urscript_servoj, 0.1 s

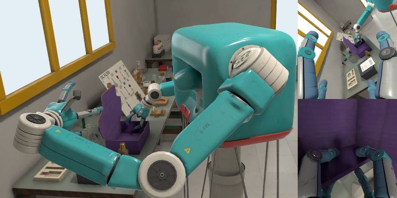R joints -37 37 19 109 37 -46 58, 247 -602 48, 55 -24 -80, 25 -87 43, 45, tips 0 -29 123, 29 0 123, 0 30 123, -29 0 123. L joints 50 24 -17 74 -59 90 -156, 465 64 390, -38 -92 -12, -92 38 0, 126, tips 0 73 123, 73 0 123, 0 -73 123, -73 0 123. Torso joints 560. Base. Camera 396 948 685, -15 -94 -31, -98 18 -8
servoj([-0.6394, 0.6531, 0.3335, 1.9090, 0.6371, -0.7957, 1.0190]) # right
rq_move(163) # right
set_thumb([0.000, -0.029, 0.123]) # right
set_index([0.029, 0.000, 0.123]) # right
set_middle([0.000, 0.030, 0.123]) # right
set_ring([-0.029, 0.000, 0.123]) # right
servoj([0.8687, 0.4178, -0.3032, 1.2965, -1.0320, 1.5731, -2.7259]) # left
rq_move(0) # left
set_thumb([0.000, 0.073, 0.123]) # left
set_index([0.073, 0.000, 0.123]) # left
set_middle([0.000, -0.073, 0.123]) # left
set_ring([-0.073, 0.000, 0.123]) # left
set_torso([0.560])
set_base([0.000, 0.000, 0.0000])

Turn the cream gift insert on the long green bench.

servoj([-0.6338, 0.6498, 0.3286, 1.8990, 0.6338, -0.7899, 1.0158]) # right
set_middle([0.000, 0.029, 0.123]) # right
